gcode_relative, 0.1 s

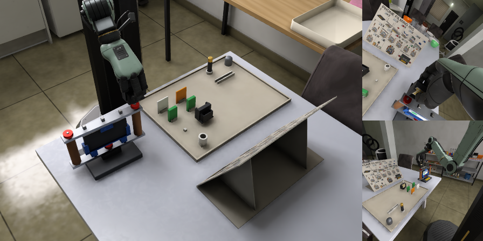R 579 154 1022, -1 1 -100, 85 53 0, 26, tips 20 34 148, 31 79 150, 9 79 149, -14 52 67. Base. Camera 1455 265 1778, -70 3 -71, 4 100 1

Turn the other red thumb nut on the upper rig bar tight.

G91 G1 X-6.9 Y20.6 Z-6.1 A-0.2 B0.0 C0.5 S10.8
